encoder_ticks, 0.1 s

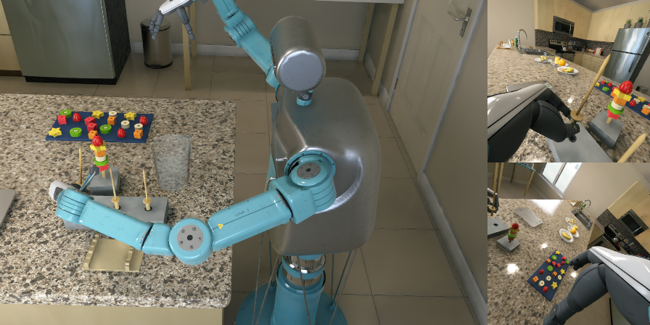R joints 114 58 -49 98 82 -115 35, 448 -348 384, 0 0 -100, 100 0 0, 96, tips 15 -12 123, 21 106 124, 4 106 125. L joints 79 26 -55 53 103 -57 12, 665 100 127, -21 -73 -65, -96 28 0, 0, tips 15 -35 124, 17 -55 125, 6 -45 63. Torso joints 298. Base. Camera 258 1056 991, -3 -79 -62, -100 1 4
3349,2707,1495,3165,2985,741,2444,96,15,-12,123,21,106,124,4,106,125,2947,2341,1420,2656,3217,1398,2182,0,15,-35,124,17,-55,125,6,-45,63,298,0,0,2048

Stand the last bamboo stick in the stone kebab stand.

3350,2707,1495,3165,2985,740,2444,96,15,-12,123,21,106,124,4,106,125,2898,2356,1435,2720,3208,1489,2268,0,18,-47,120,19,-43,121,6,-45,63,298,0,0,2048
